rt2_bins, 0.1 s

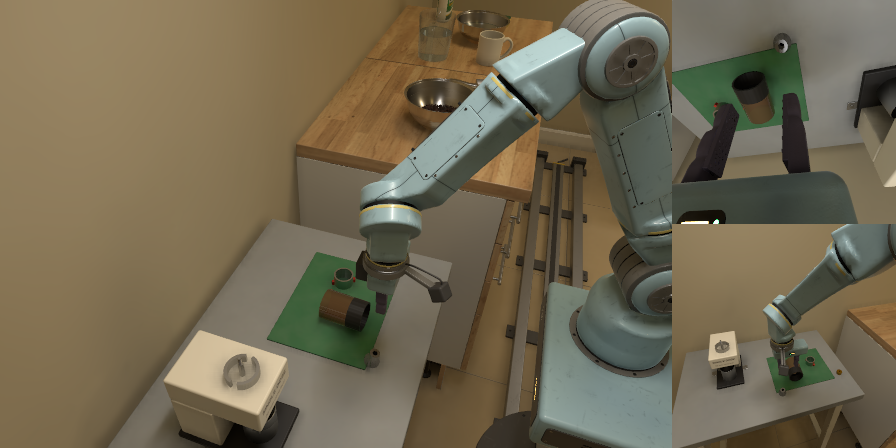R 461 179 173, 0 0 -100, 0 100 0, 42. Base. Camera 340 717 813, 27 -71 -65, -94 -35 0

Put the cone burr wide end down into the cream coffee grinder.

0 129 129 111 128 128 128 106 128 128 128
